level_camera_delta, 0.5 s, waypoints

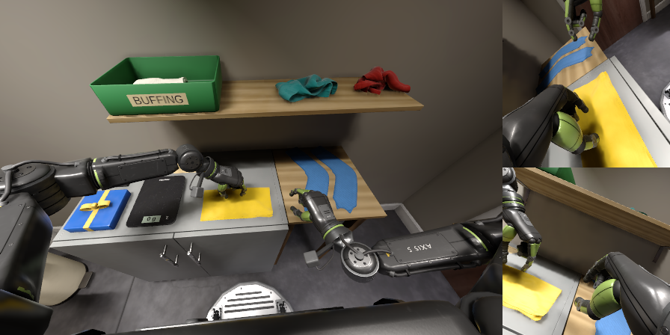R 134 470 275, -37 73 57, -6 -64 77, 17, tips 15 24 124, 15 69 125, 6 43 74, -10 40 66, -22 39 59. L -64 521 334, 2 100 1, -99 2 -17, 26, tips 15 -19 125, 15 -75 125, 7 -44 74, -10 -41 66, -21 -39 60. Base. Camera 1380, 0 74 67, 100 0 0

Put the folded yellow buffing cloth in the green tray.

R500500500500500500499t500500500i500500500m500500500r500500500l500500500 L510515504500512503499t500500500i499500500r500500500l500500500 B500500500
